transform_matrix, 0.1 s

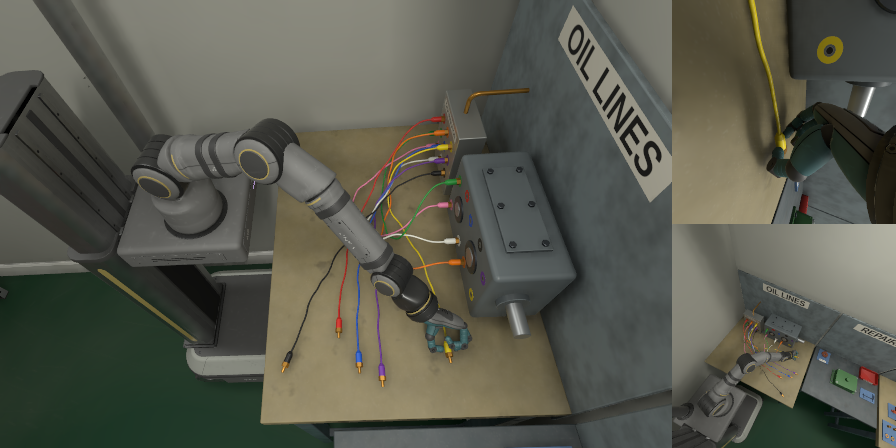R 608 -321 4, 4 -65 -76, 100 5 1, 9, tips 15 24 91, 15 54 92, 6 36 63. Base. Camera 431 -516 810, -5 54 -84, 100 -1 -7
matrix: -0.038 0.998 0.040 0.608 0.762 0.055 -0.646 -0.321 -0.647 0.006 -0.762 0.004; gripper: 0.009; thumb: 0.015 0.024 0.091; index: 0.015 0.054 0.092; middle: 0.006 0.036 0.063
base: 0.000 0.000 0.000

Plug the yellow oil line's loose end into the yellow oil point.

matrix: -0.038 0.998 0.040 0.607 0.762 0.055 -0.645 -0.321 -0.646 0.006 -0.763 -0.001; index: 0.015 0.055 0.092; middle: 0.006 0.036 0.062
